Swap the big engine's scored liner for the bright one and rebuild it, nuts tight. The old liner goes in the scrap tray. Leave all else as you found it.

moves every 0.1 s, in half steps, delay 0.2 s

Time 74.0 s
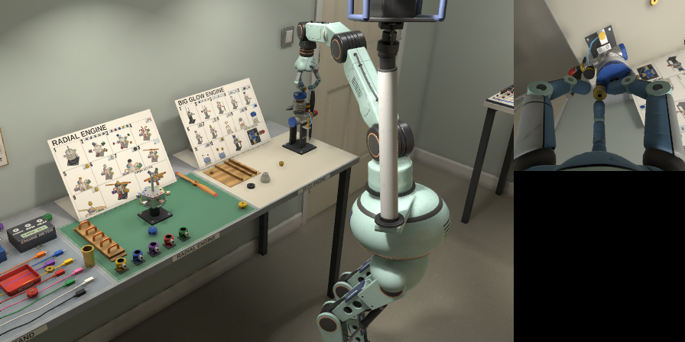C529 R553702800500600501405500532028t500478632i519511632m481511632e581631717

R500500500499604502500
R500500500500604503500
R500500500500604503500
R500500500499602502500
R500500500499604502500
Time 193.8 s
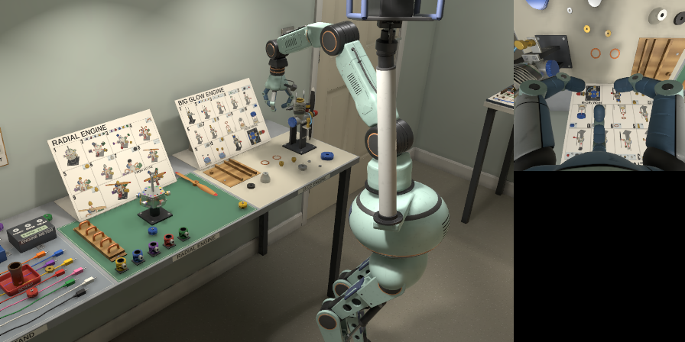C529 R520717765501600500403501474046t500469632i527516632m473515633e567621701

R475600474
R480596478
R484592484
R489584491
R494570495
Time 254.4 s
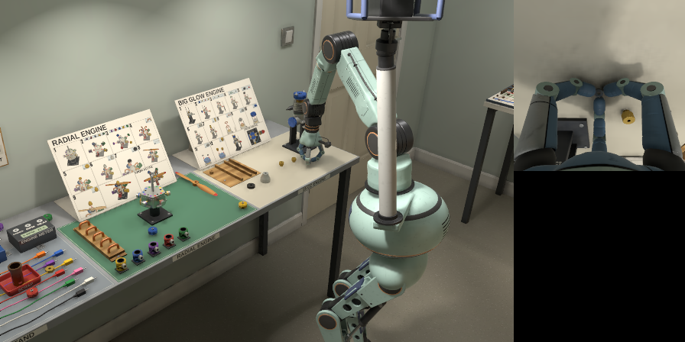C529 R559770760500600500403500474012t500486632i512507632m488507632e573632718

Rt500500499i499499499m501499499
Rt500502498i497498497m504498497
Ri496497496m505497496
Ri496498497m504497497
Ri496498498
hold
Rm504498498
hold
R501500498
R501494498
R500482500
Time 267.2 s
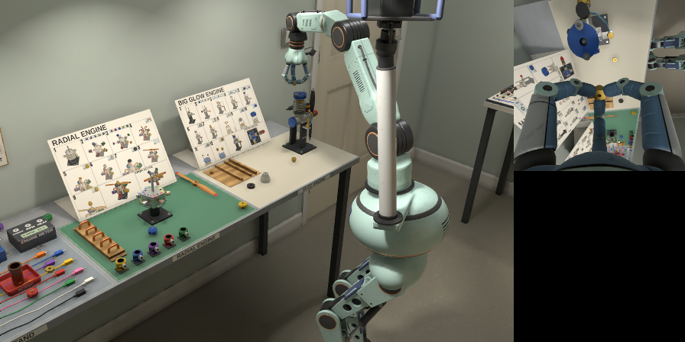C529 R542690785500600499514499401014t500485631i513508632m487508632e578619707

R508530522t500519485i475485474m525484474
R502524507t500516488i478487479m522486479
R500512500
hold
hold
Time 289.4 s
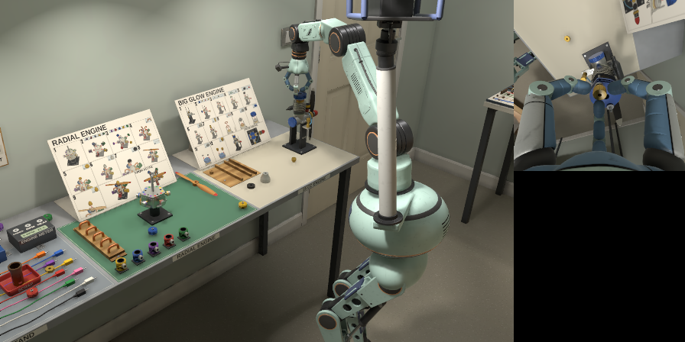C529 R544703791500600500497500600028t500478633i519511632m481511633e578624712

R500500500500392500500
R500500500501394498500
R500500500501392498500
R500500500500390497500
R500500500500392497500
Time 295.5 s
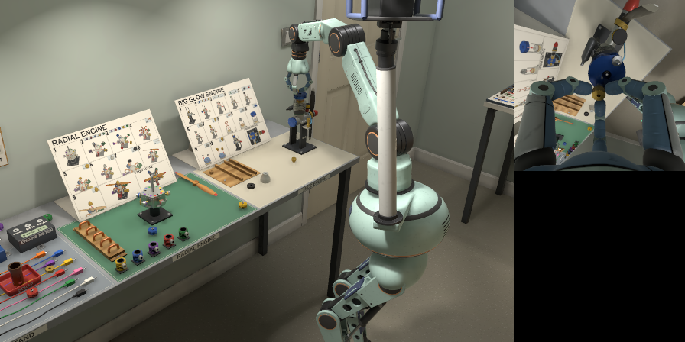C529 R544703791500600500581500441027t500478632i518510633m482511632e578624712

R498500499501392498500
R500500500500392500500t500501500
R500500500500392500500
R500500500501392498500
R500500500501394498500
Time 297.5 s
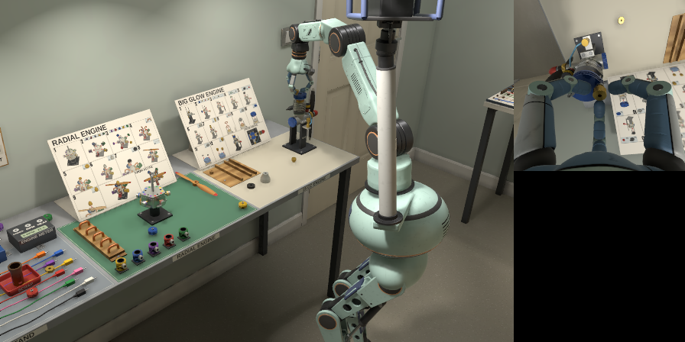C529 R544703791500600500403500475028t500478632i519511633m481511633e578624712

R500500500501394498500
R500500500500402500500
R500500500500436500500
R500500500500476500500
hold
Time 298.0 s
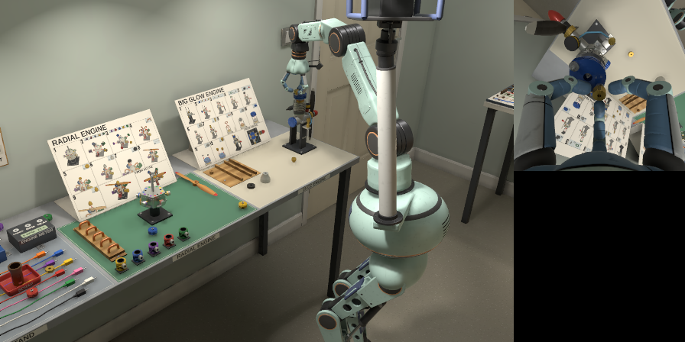C529 R544703791499600500463500407028t500478632i519511633m481511633e578624712

hold
R500500500500502500500t500504500i496497500m504497500
R500500500500504500500
R500500500500508500500t500504500i496497500m505497500
R500500500500510500500t500503500i496498500m505498500
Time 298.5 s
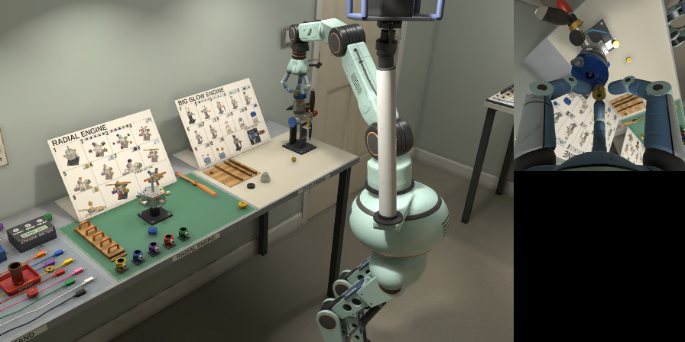C529 R544703791500600500467500406024t500480632i518510633m483510633e578624712

R500500500500518500500t500503501i496498500m501500500
R500500500500528500500t500499500i495498500
R501500498500546500500t500508494i488493491m513492490
R500500500500566500500t500515488i479488481m523486480
R499500502500586500500t500518486i477488476m525485475
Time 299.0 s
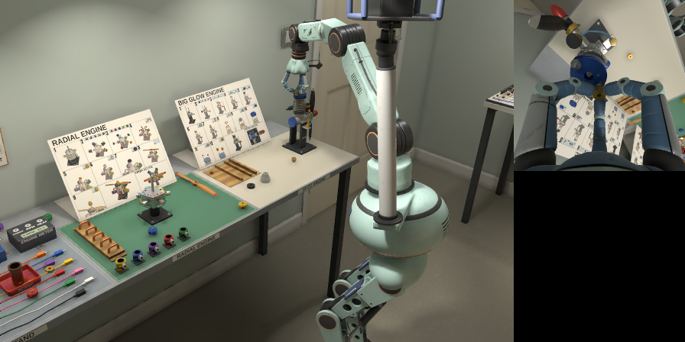C529 R544703791500600500450500413017t500483633i513507633m485509633e578624712

R502500501499602502500t500517487i477489478m524485476
R502500501499610502500t500519485i474488474m526483473
R502500501499610502500t500521483i472486470m528482469
R502498501500610500500t500522482i471486468m529481467
R502498501500610500500
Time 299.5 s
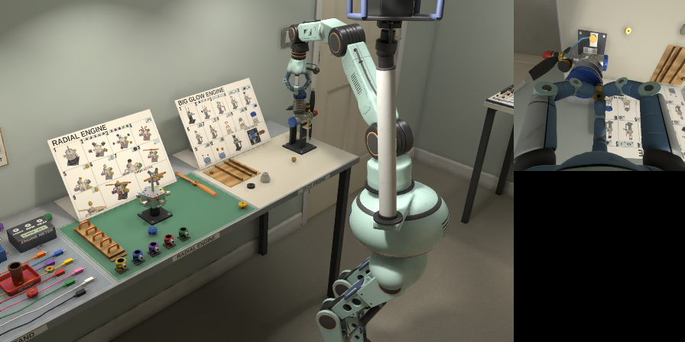C529 R544703791500600500401500483014t500485631i513506632m487509632e578624712

R502500501499610502500m529480466
R502500501499610502500
R502500501499612502500
R503500500499608502500
R504500501499610502500
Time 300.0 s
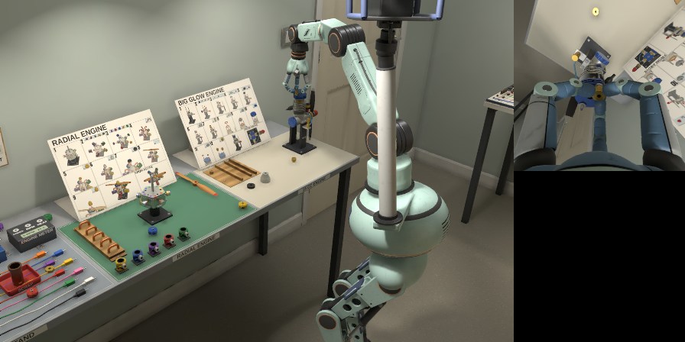C529 R544703791500600500434500575014t500485631i513506632m487509632e577624712

R503500500500610500500
R503500500502608501500
R503500500500608503500
R504500498499610502500
R504500498499610502500
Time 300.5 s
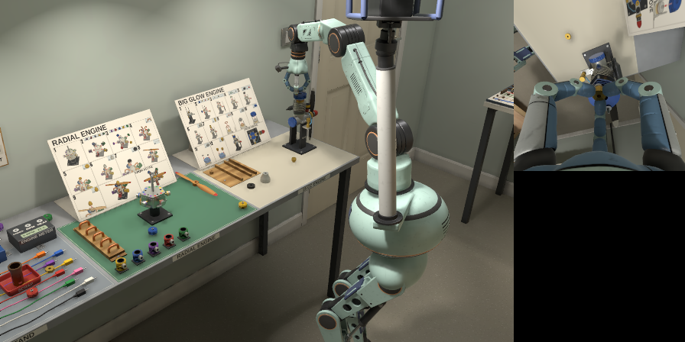C529 R544703791500600500530500595014t500485631i513506632m487509632e577624712

R504500498499610502500
R503500497502610501500i471487467m528479466
R503500497502608501500
R503500497499608502500
R501500498499610502500
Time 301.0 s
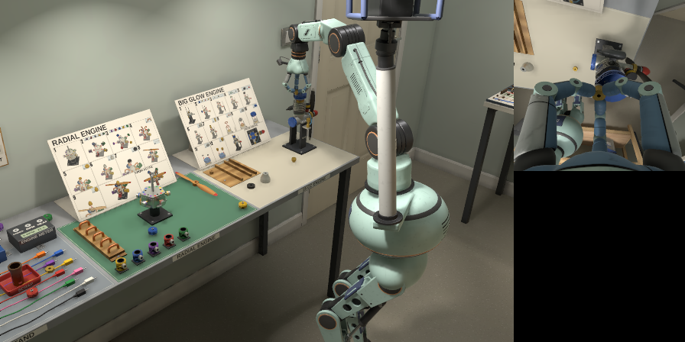C529 R544703792500600500597500524014t500485631i513506632m487509632e578624712

R501500498500610500500
R500500497502610501500
R500500497500602500500
R500500497500566500500
hold
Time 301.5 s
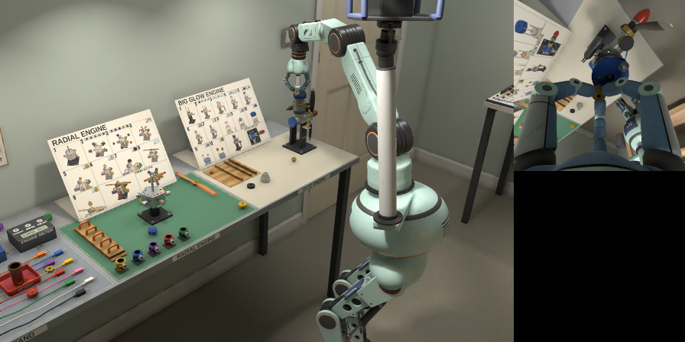C529 R544703791500600500571500430014t500485631i513506632m487509632e578624712

hold
R498500499500500500500
hold
Rt500517487i476489477m523482476
Rt500506496i490496493m509493493
Rt500499500i501500500m499500500
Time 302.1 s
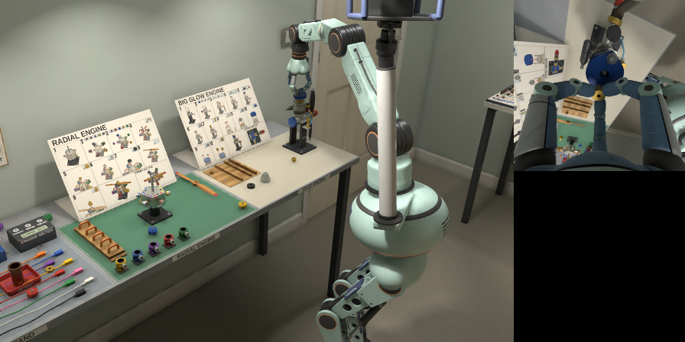C529 R544703791500600500556500417014t500485632i513506632m487509633e578624712

Rt500497500i503502500m498502500
Rt500495500i504503500m496503500
R500500500t500495500i505504500m495502500
Ri504504500m496501500
Rt500499501i502502500m498500500
hold
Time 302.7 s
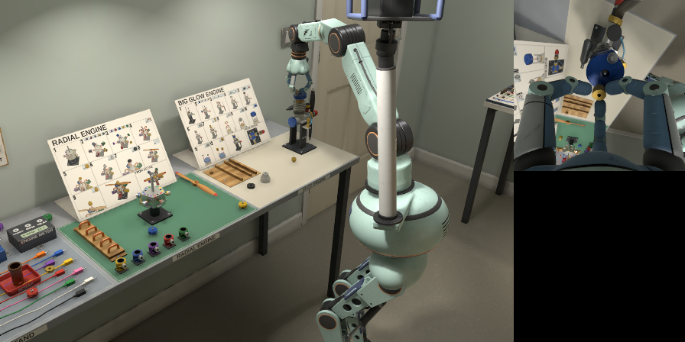C529 R544703791500600500557500418026t500478632i518510633m482511633e578624712

hold
hold
R501482498
R500462494500498500500t500499500
R499452476500486500500
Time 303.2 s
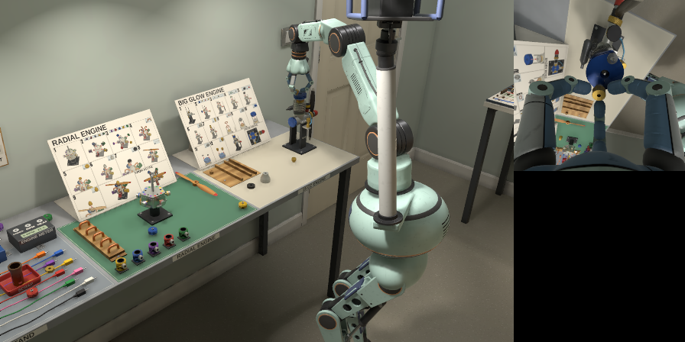C529 R544702791500600500557500418027t500478633i519511633m481511633e578624712

R497452453500468500500
R498468441500440500500
R497484438501412498500
R497496438500398497500
R496502439498394499500
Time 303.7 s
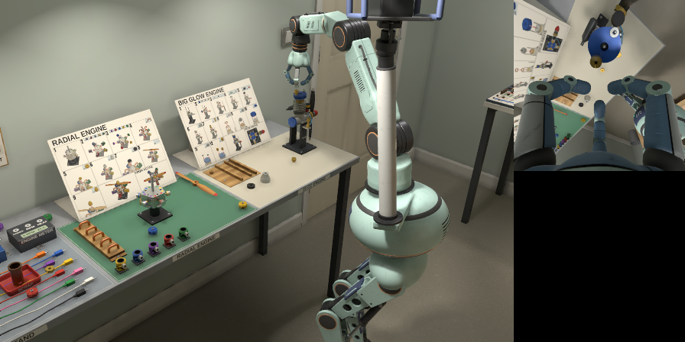C529 R544692780500600501586501449028t500478633i519511633m481511633e580615701

R498514443498394499500
R497524448500392500500
R498534456500396500500
R498544465498396499500
R498552475500396497500
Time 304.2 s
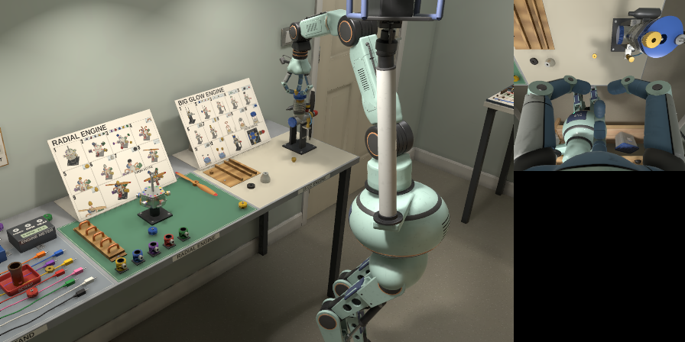C529 R543697765500600501590500544028t500478633i519511633m481511633e582608690

R499556483501396498500
R499558489500396500500
R500558494500396500500
R498560499500394500500
R498560499500394500500
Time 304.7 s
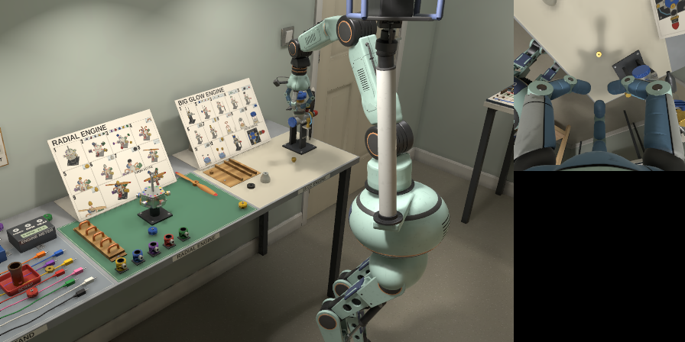C529 R543712760500600500513500599028t500478633i519511633m481511633e580609692

R500558500501394498500
R500558500501396498500
R500560500500394500500
R500560500500396500500
R502560501501394498500
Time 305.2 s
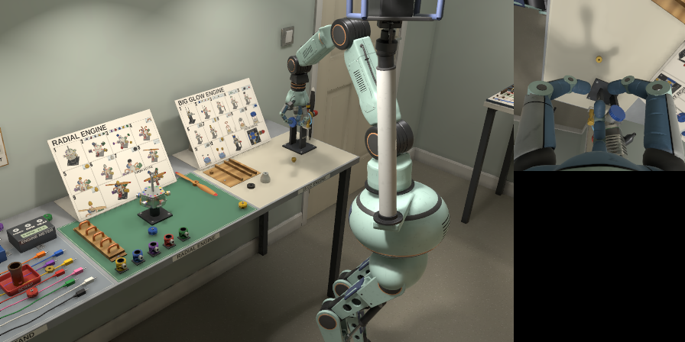C529 R542728760500600500424500565028t500478633i519511633m481511633e576614698

R499560502501394498500
R499568502501406498500
R500574500500422500500
R500568500500454500500
R500558500502484501500
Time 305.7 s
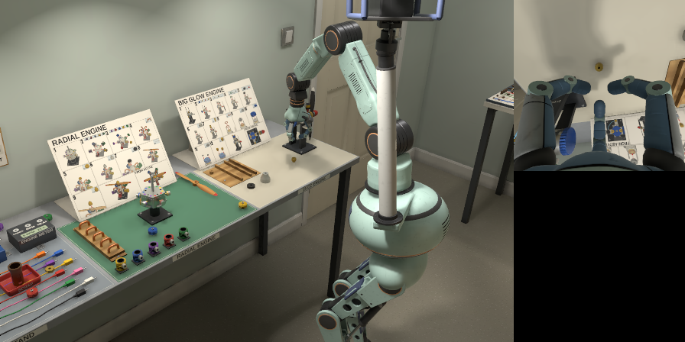C529 R542746760500600499402500481028t500478633i519511633m481511633e572622705

R500544500
R500530500
R500516500
hold
hold
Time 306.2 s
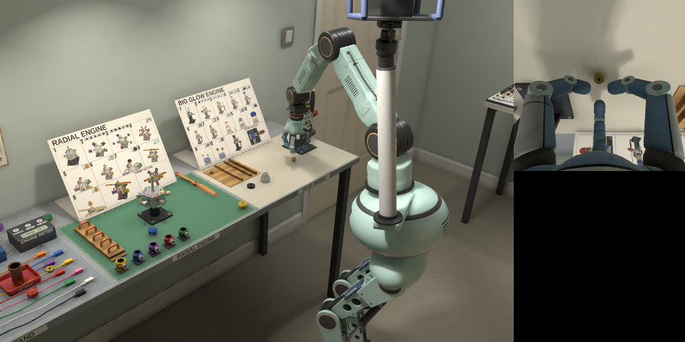C529 R542757760500600500403500475028t500478633i519511633m481511633e569627710

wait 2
R500514500
R501528498
R501536498
R500538500
R500532500
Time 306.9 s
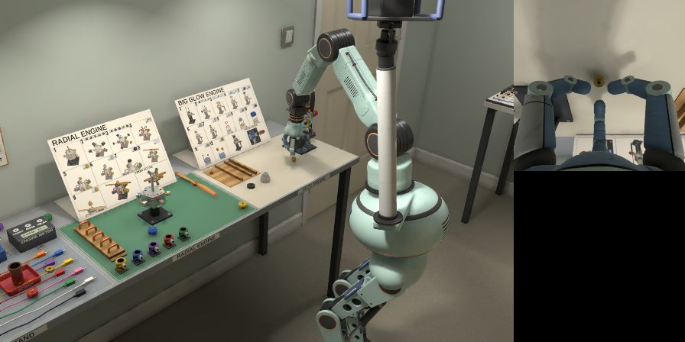C529 R543761760500600500403500475028t500478633i519511633m481511633e568630712

R500522500
R500512500
hold
hold
hold
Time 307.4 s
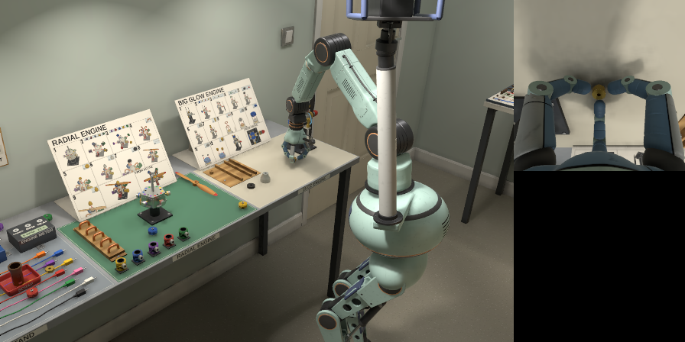C529 R543767760500600500403500475028t500478633i519511633m481511633e566633714

Rt500505500i496498500m504497500
hold
Rt500505500i496498500m504497500
Rt500504500i495498500m504497500
Rt500504500i496498500m505498500
Rt500499500i499500500m501500500
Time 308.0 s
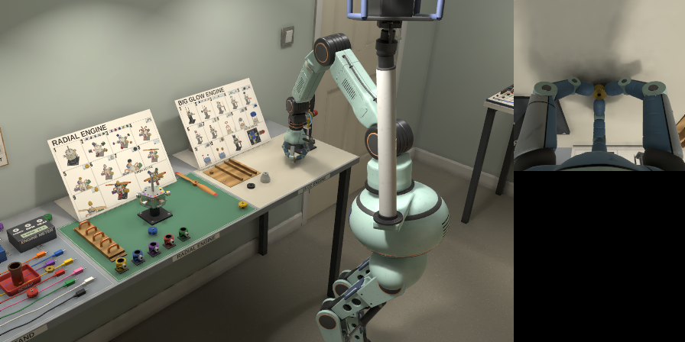C529 R543767760500600500403500475017t500483633i514508633m486508633e566633714

Rt500509493i488493490m513493489
Rt500518485i477486477m524486476
Rt500524479i471483466m529483466
Rt500523481i471484469m528483469
Rt500521482i473484471m527484471
Rt500518486i476486477m524485477
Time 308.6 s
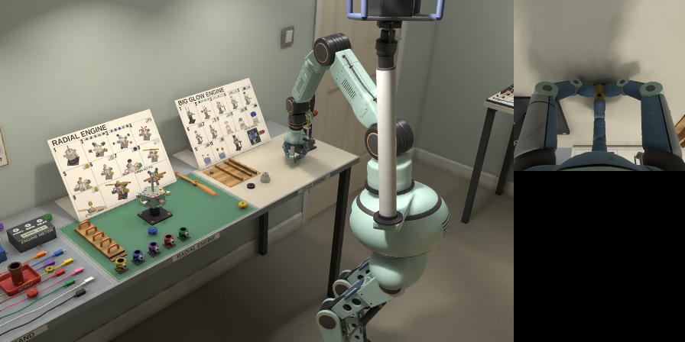C529 R543767760500600500403500475014t500485632i513508632m487508632e566633714

Rt500516488i478487480m522487480
hold
hold
R500496500
R500488500
R500476500
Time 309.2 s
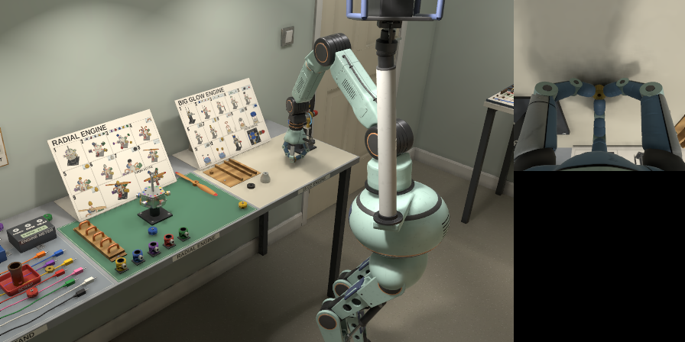C529 R543767760500600500403500475014t500485632i513508632m487508632e566633714

R501460498500498500500
R501436498500494500500
R500414500500490500500
R500402500498476499500
R501396498500462497500t500518486i476485476m524485476
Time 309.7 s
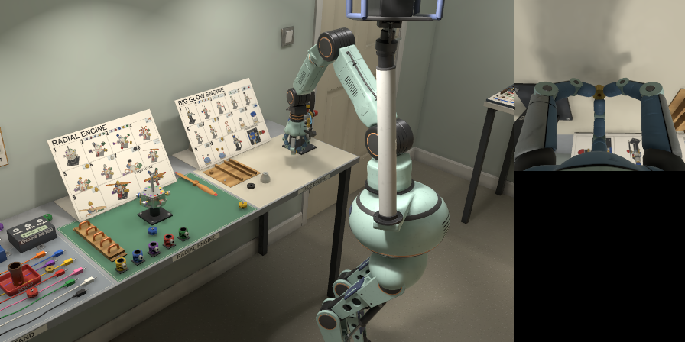C529 R543753760499600500404499471014t500485632i513508632m487508632e570624708

R501394498501454498500t500520483i474484472m526484472
R500396500500452500500t500522481i472483468m528483468
R500396500498452499500
R500394500498450499500m528483469
R502396501498450499500
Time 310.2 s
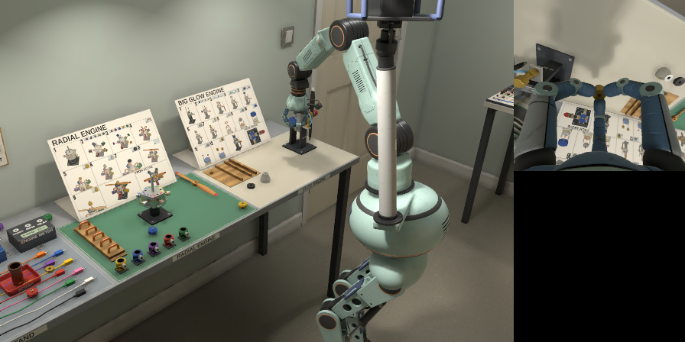C529 R543724760500600501424500435014t500485632i513508632m487508632e578612696

R502396507498450499500
R505400519500452500500
R509410536500452500500
R515426560500452497500
R520448582500450497500
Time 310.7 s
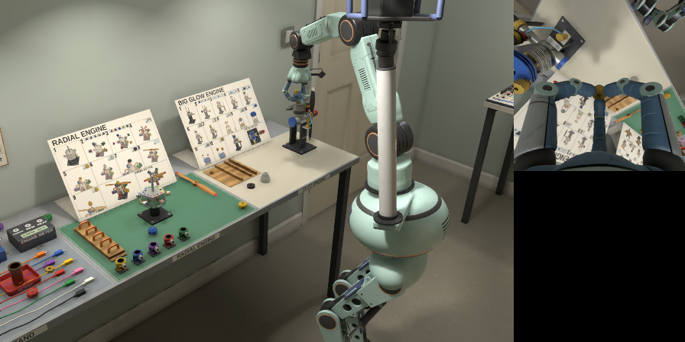C529 R544697764499600500461500408014t500485632i513508632m487508632e582608690

R524472596500450500500
R526492600500454500500
R524506596501464498500
R520512588501476498500
R517520569502488501500
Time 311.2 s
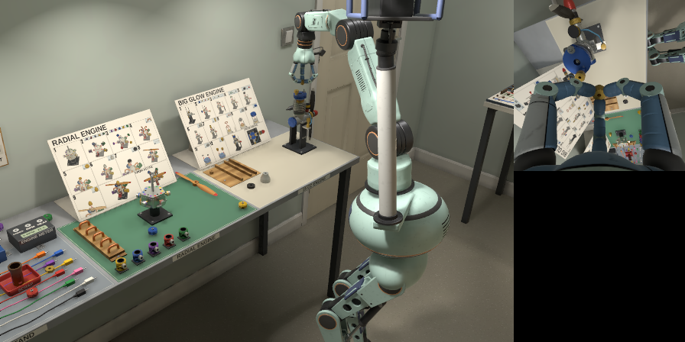C529 R550690788500600500503500400014t500485632i513508632m487508632e581619707

R514528551502496501500
R508528528
R502524510t500520484i474485473m525484474
R499514502t500516488i478486479m522486480
Ri478487479m521486480
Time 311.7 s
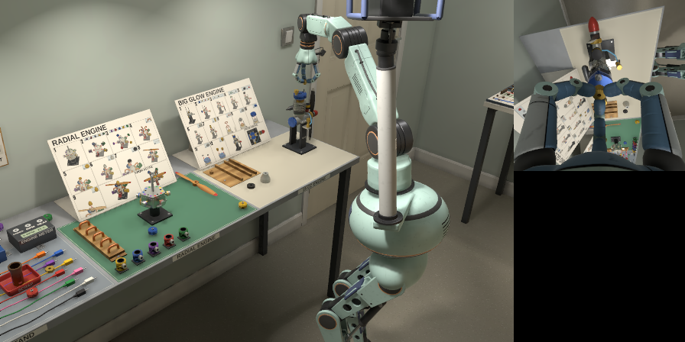C529 R553696800500600500509500400014t500485632i513508632m487508632e581627718

R500500500
hold
R500500500
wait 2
R500506500
R502512501
R502516501
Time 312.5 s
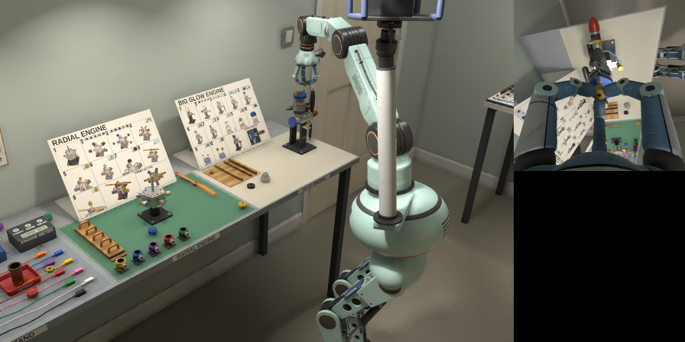C529 R553697800500600500509500400014t500485632i513508632m487507632e581627718

R500514500
R500512500
R500510500
R500510500
R500510500
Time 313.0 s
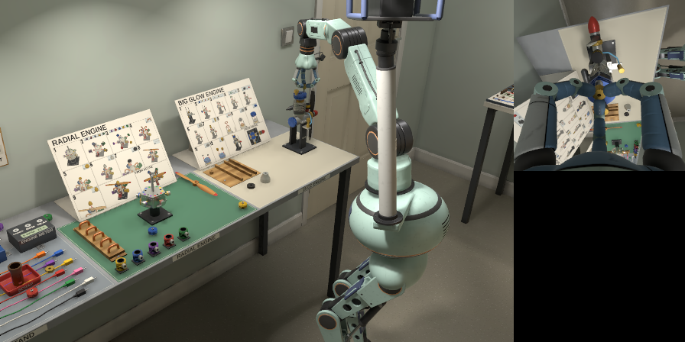C529 R553701800500600500509500400014t500485632i513508632m487507632e581628718

R500510500
R500508500
R500506500t500518487i477486478m523486479
Rt500520484i475485474m525484475
Rt500522482i473484470m527483471
Rt500523481i472483468m528483469
R500506500500502500500
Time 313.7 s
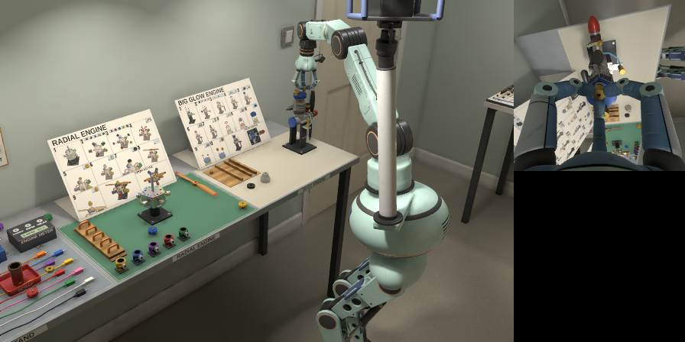C529 R553702800500600500509500400014t500485632i513508632m487507632e581628718

R500506500499516502500
R500506500495532503500
R500506500495550503500
R500506500493568502500
R500506500492586504500
R500506500490600502500
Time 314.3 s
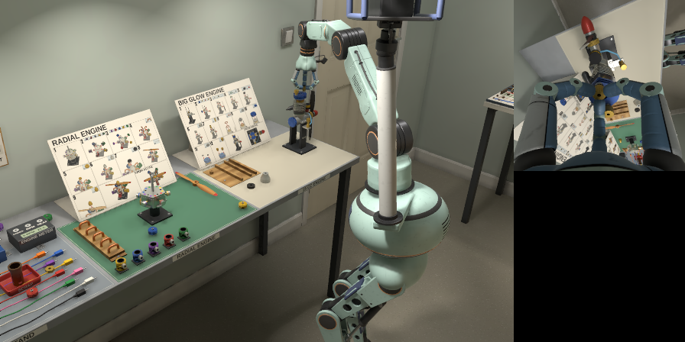C529 R553702800498600498480498402014t500485632i513508632m487508632e581629719

R501506498492604501500
R501506498493606496500
R501506498493606496500
R501506498494604498500
R501506498494606498500
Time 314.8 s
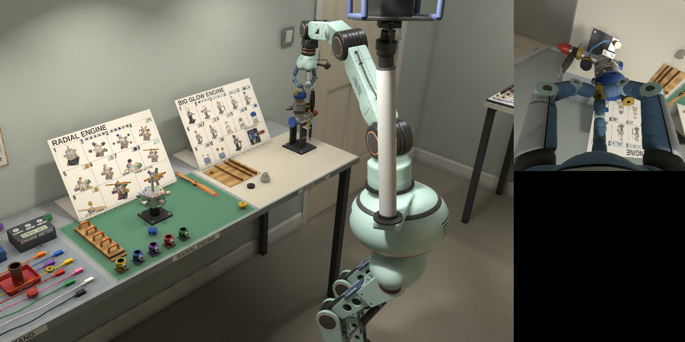C529 R553702800496600496410494457014t500485631i513508632m487508632e582630720

R501506498493606496500
R501506498493604496500
R501506498493606496500
R501506498491606498500
R501506498493604499500
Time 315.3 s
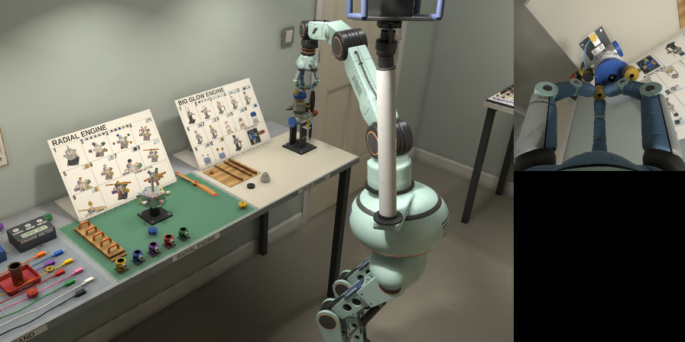C529 R553702800496600496414498551014t500485632i513508632m487508631e582630720

R501506498494606498500
R501506498493606496500
R501506498493604496500
R500506497493604496500
R500506497493606496500
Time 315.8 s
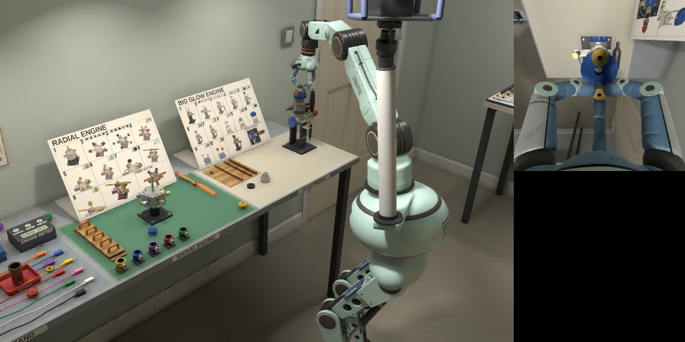C529 R553702800495600496493504600014t500485632i513507632m487508631e582630720

R500506497493606496500
R500506497494606498500
R500506497494604498500
R500506497493606496500
R498506499493606496500
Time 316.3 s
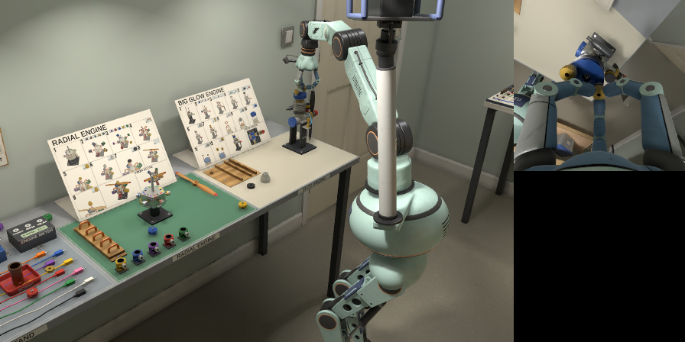C529 R553702800495600496578506562014t500485632i513507631m487508631e582630720

R498506499494604498500
R498506499494606498500
R498506499493606496500
R500506500493604496500
R500506500494604498500
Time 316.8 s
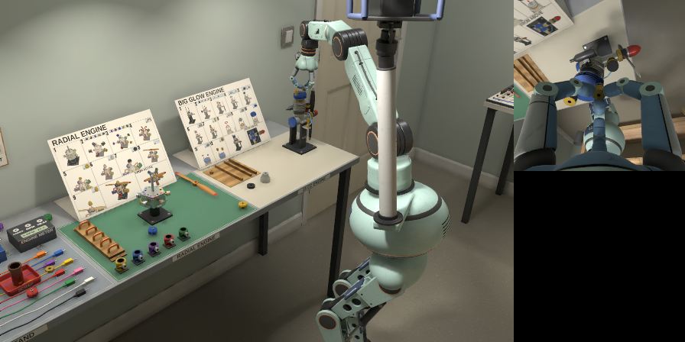C529 R553702800495600496595503469014t500485632i513507631m487507632e582630720

R500506500494598498500
R500506500496562499500
R500506500497524500500
hold
hold
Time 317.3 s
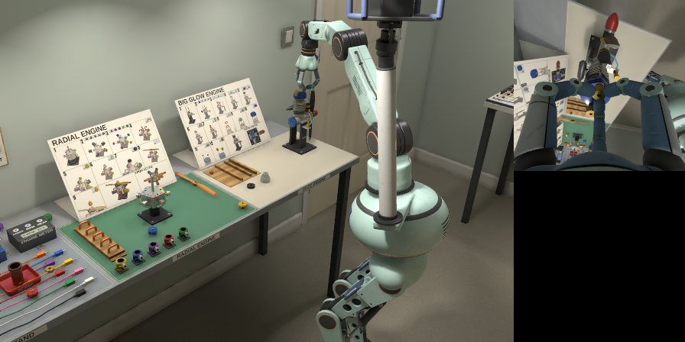C529 R553702800495600496549499413014t500485632i513508631m487507632e582630720

R500506500498498499500t500518486i477486478m523485478
R500506500498494499500t500507496i491494494m509494494
R500506500499482502500t500499500i501500500m499500500
R500506500500464503500t500497500i503501500m498502500
R500506500502432504500t500495500i504502500m496503500
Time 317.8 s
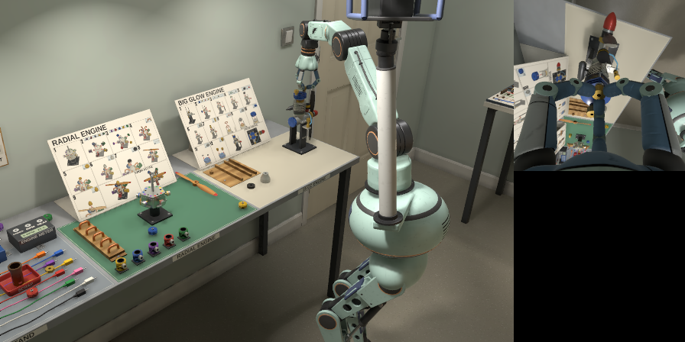C529 R553702800496600496551498414014t500484632i513507631m487507632e582630720

R500504500505404504500t500494500i506503501m495504500
R500500500506392505500
R498498499506390505500t500498500i503502501m498501500
R500498500506388505500
R500500500505388504500
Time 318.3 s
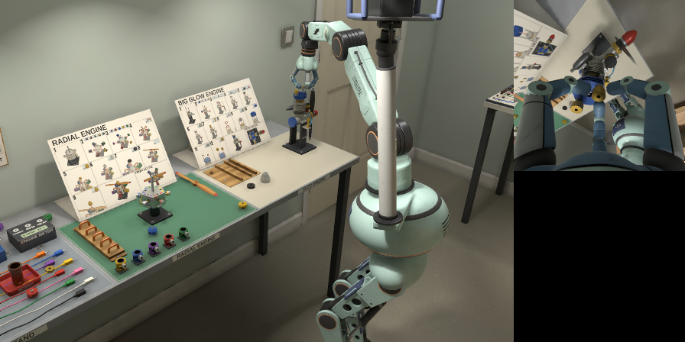C529 R553703800495600495596504473028t500477632i519511632m481511632e582630720

R500500500505388504500
R500500500506388505500
R500500500506388505500
R500500500506388505500
R500500500506388505500
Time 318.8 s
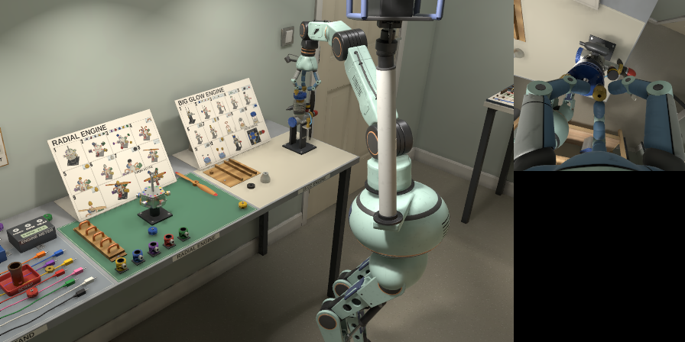C529 R553703800495600495571507570029t500477632i519511632m481511632e582630720

R500498500505390504500
R500498500506388502500
R500500500507390504500
R500500500506388505500
R500500500505388504500
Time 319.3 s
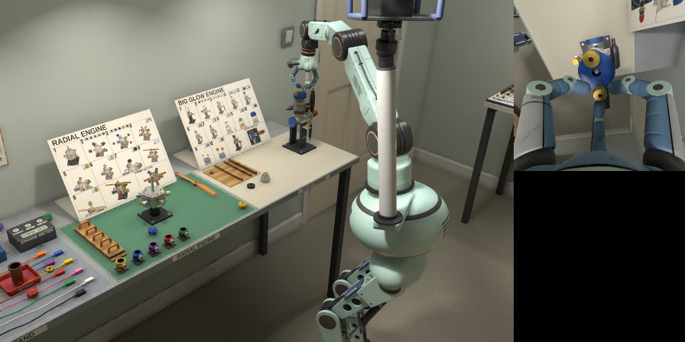C529 R553702800495600495474503597029t500477632i519511632m481511632e582630720

R500500500505388504500
R500500500506388505500
R500500500506390505500
R500500500506388502500
R500500500506390502500
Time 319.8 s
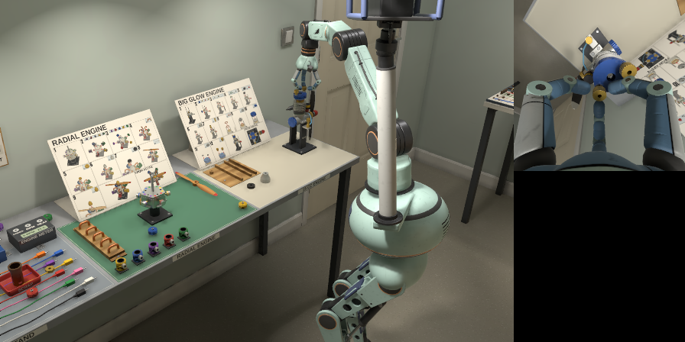C529 R553702800495600495403496526029t500477632i519511632m481511632e582630720

R500500500506388505500
R500498500506390505500
R500498500505398504500
R500500500503436503500
R500502500502476501500
